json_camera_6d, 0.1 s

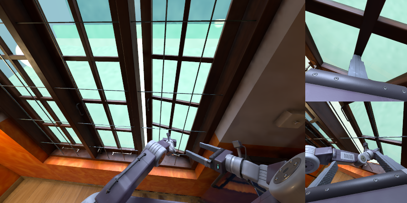R 223 247 527, -56 2 83, 82 -9 56, 110. L 152 340 957, 13 3 99, 99 10 -13, 0. Camera 1694, 0 -83 -56
{"right": {"position": [0.223, 0.247, 0.527], "rotation": [-0.081, -0.996, -0.034, 0.823, -0.086, 0.561], "gripper": 0.110}, "left": {"position": [0.152, 0.340, 0.957], "rotation": [0.105, -0.994, 0.015, 0.986, 0.102, -0.131], "gripper": 0.000}}

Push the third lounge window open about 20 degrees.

{"right": {"position": [0.223, 0.247, 0.528], "rotation": [-0.082, -0.996, -0.034, 0.823, -0.087, 0.561], "gripper": 0.110}, "left": {"position": [0.156, 0.331, 0.971], "rotation": [0.104, -0.995, -0.002, 0.985, 0.103, -0.140], "gripper": 0.000}}
